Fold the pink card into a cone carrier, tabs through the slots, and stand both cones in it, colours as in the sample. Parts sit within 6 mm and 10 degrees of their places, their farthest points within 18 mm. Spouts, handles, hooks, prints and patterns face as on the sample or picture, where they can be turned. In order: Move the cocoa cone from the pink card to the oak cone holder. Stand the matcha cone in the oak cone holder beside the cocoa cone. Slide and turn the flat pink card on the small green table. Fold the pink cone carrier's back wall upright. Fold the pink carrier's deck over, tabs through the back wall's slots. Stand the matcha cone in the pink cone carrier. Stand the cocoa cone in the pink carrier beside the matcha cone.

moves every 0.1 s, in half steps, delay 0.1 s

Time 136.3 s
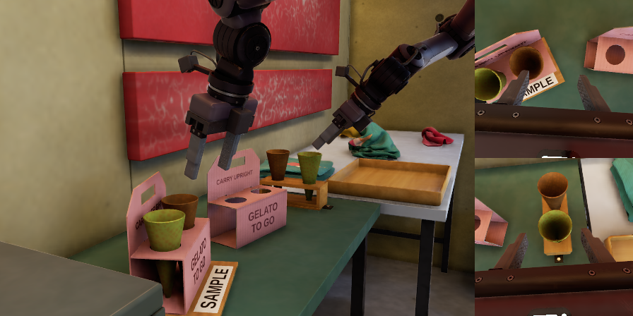C511 R549543516439573532547500588076e646480559 L487540430473594521562500579070e543469352

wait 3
R503502499
hold
hold
L503498499
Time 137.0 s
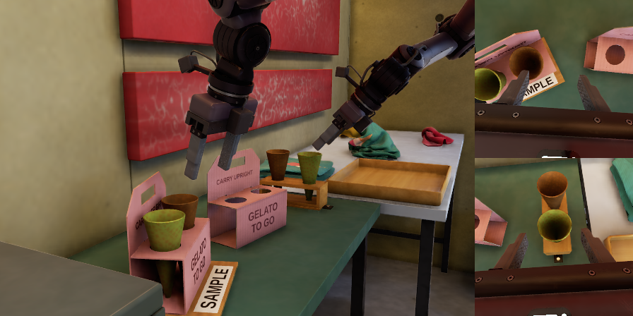C511 R549544516439573532546500589076e646480559 L487540431473594521562500579070e543469352

hold
R500502500499500502497
R494508503499500502496
R487518507500500500500
R479528509
R475530511498500499497
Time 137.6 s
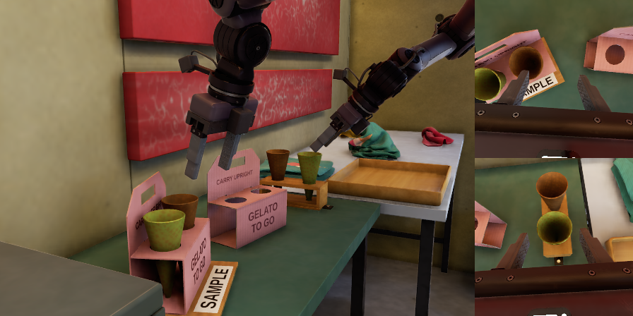C511 R546547517439573532546500589072e644481558 L487540431473594521562500579070e543469352

R478530511
R481526510500500500497
R483520509
R490514506500500500497
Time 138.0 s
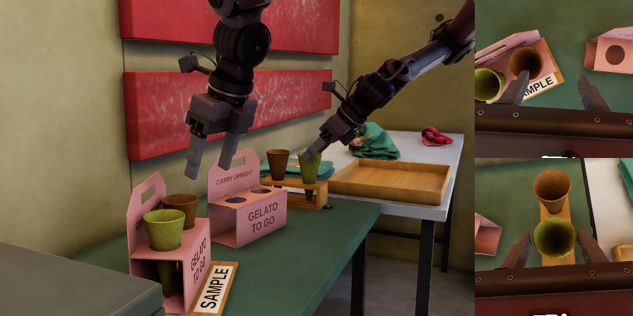C511 R542552520439573531546500589066e642484557 L487540431473594521562500579070e543469352

R496506500
R500500500500500500497
R503498499
R503500499502500501497
